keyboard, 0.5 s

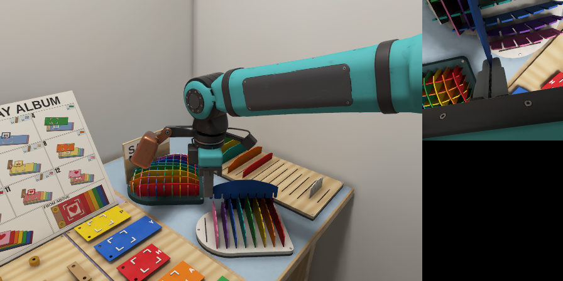R 5 412 590, 0 100 0, 7 0 -100, 1. Base. Camera 482, 1 44 90, 100 -3 0

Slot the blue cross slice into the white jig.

> d1 f36 x1
